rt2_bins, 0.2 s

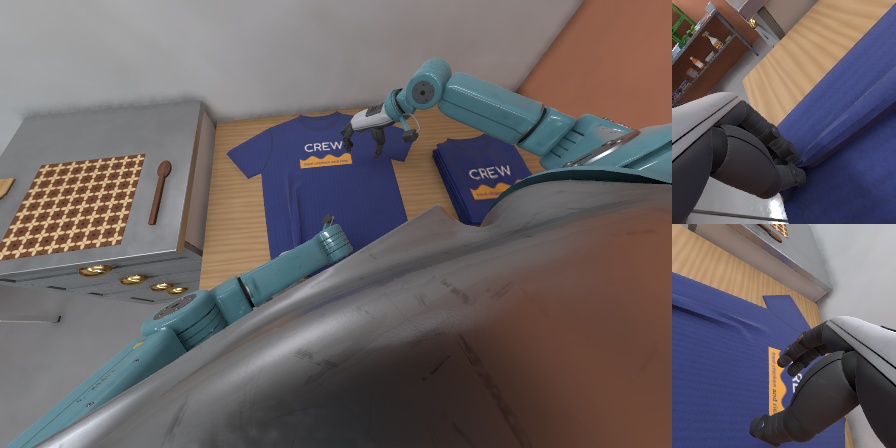R 426 -326 1002, 0 0 -100, 80 60 0, 60, tips 15 9 124, 21 84 126, 4 84 125. L 287 -23 821, 1 0 -100, -40 -92 0, 0, tips 16 -35 125, 22 -50 125, 6 -51 125. Base. Head -32 65. Camera 85 -32 1465, 37 -22 -90, -52 -85 0

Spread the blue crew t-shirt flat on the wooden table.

0 128 128 128 128 128 128 94 128 128 128 128 128 128 128 128 128 128 130 137 129 130 130 255 128 128 128 128 128 128 128 128 128 128 128 128 128 128
